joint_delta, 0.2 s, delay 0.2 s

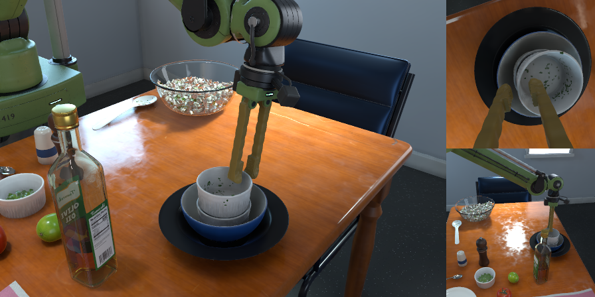R joints -3 44 120 -10 92 11, 886 -6 116, -4 -17 -98, -14 -97 18, 24. Torso joints 174. Camera 1268 -532 523, -55 68 -49, 77 63 0

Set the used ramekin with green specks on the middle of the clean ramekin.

R499497496500500501508
